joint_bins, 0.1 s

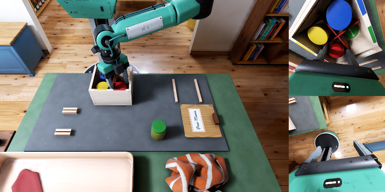R joints 122 65 -86 122 -60 110 -117, 405 -305 360, 0 0 -100, 0 -100 0, 110. L joints 93 42 -100 110 78 -86 -68, 575 201 92, 16 15 -98, -68 74 0, 62. Torso joints 537. Camera 1045 309 624, -61 0 -79, -2 100 1

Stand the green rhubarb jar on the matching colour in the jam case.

128 128 128 128 128 128 128 255 131 128 130 129 131 125 128 145 128
